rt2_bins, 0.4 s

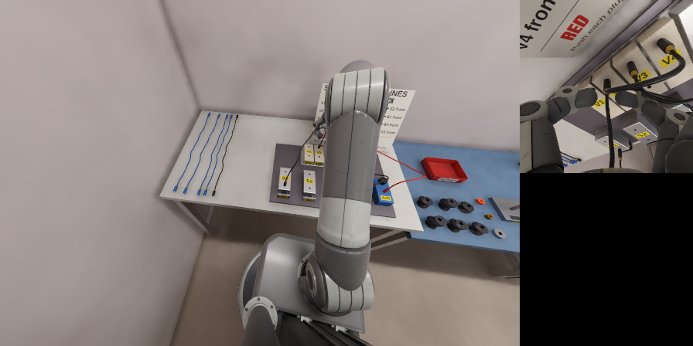R 661 0 915, -12 12 -99, -65 -76 -1, 22, tips 0 -24 157, 30 124 157, 0 22 160, -30 125 157. Base. Head 13 57. Camera 9 172 1546, 53 12 -84, 22 -98 0

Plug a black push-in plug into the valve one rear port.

0 149 135 176 168 96 125 215 128 128 128 128 128 128 128 128 128 128 128 128 128 128 128 128 128
